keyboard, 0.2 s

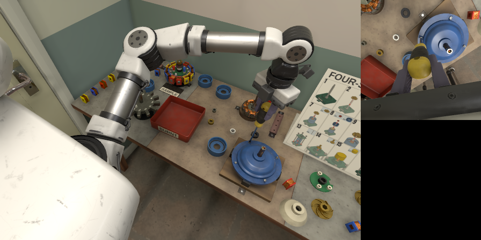R 253 469 414, -1 100 0, 51 0 -86, 30. Base. Camera 1499, 0 77 63, 100 1 0

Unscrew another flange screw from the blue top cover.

> s1 q25 x10
